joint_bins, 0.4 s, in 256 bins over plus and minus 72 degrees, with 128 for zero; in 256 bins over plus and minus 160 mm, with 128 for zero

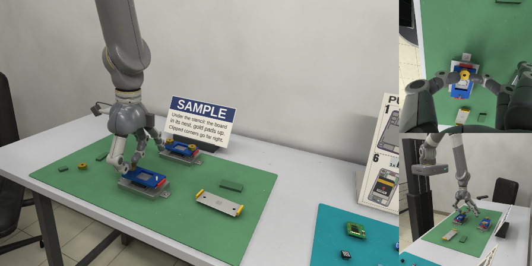R joints 16 48 4 120 -16 15 -21, 485 -96 877, 0 0 -100, 97 26 0, 16, tips 0 -22 158, 30 115 164, 0 17 160, -30 115 164. Torso joints 915. Camera 59 -571 1254, 77 49 -41, 56 -83 6

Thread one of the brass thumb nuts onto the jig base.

118 128 116 128 169 128 180 3 128 128 128 128 128 128 128 128 128 128 128 128 128
